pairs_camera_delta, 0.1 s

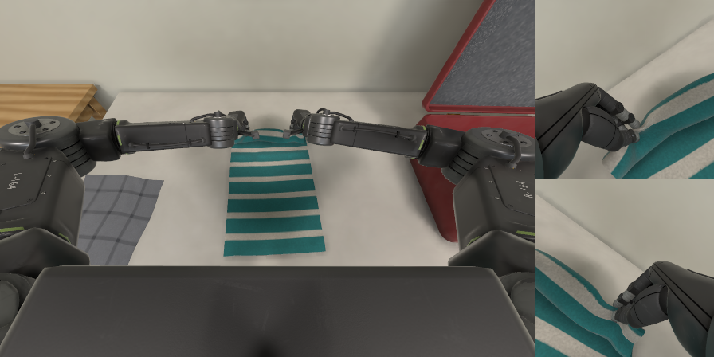R 86 -166 639, -18 26 95, -3 -97 26, 2, tips 12 29 106, 18 42 105, 4 45 107, -11 39 102, -24 40 92. L -77 -162 636, 16 25 96, 3 97 -25, 0, tips 14 -29 105, 22 -40 105, 3 -42 106, -11 -39 102, -23 -40 92. Base. Head 0 60. Camera 1285, 0 -50 -87

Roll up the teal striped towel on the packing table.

R: position x=+0 y=+13 z=-4 rotation rx=+8.9 ry=-0.4 rz=+0.2 grip=-2 thumb thumb_x=+3 thumb_y=+24 thumb_z=-9 index index_x=-1 index_y=-13 index_z=-5 middle middle_x=-1 middle_y=-8 middle_z=-4 ring ring_x=+0 ring_y=-1 ring_z=-1 little little_x=+0 little_y=+0 little_z=+0 | L: position x=+0 y=+13 z=-4 rotation rx=+8.9 ry=-0.4 rz=+0.2 grip=+1 thumb thumb_x=+1 thumb_y=-22 thumb_z=-9 index index_x=-6 index_y=+10 index_z=-5 middle middle_x=+0 middle_y=+7 middle_z=-4 ring ring_x=+0 ring_y=-1 ring_z=+0 little little_x=+0 little_y=+0 little_z=+0 | base forward=+0 left=+0 turn_left=+0.0 | head pan=-0.1 tilt=+0.0
